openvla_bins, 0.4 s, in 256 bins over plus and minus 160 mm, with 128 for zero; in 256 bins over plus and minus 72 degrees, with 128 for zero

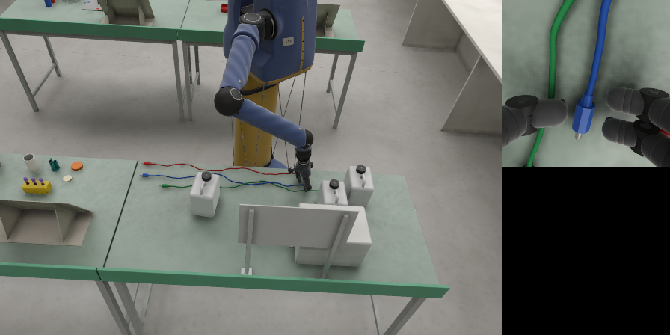R 283 91 2093, 11 68 73, -24 -69 68, 30, tips 0 -27 159, 15 26 160, -15 25 160. Base. Camera 1577, 5 -69 -73

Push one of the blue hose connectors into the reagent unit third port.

128 132 133 128 128 128 50 128 128 128 128 128 128 128 128 128 128 128 128
